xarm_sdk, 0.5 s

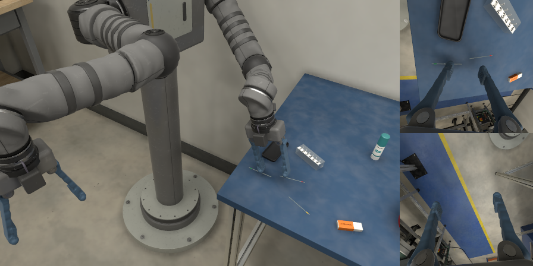R 441 -615 223, 0 0 -100, 0 100 0, 124. L 600 -54 41, 31 8 -95, 91 24 32, 60. Camera 919 -661 784, -53 51 -68, 70 72 0
right.set_servo_cartesian([441.5, -614.7, 223.1, -179.9, 0.0, -180.0])
right.set_gripper_position(850)
left.set_servo_cartesian([600.2, -53.5, 40.6, 161.2, 0.2, 104.9])
left.set_gripper_position(414)

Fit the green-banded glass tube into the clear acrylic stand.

right.set_servo_cartesian([441.5, -614.8, 223.1, -179.9, 0.0, -180.0])
left.set_servo_cartesian([600.1, -53.6, 40.4, 161.2, 0.2, 104.9])
left.set_gripper_position(0)
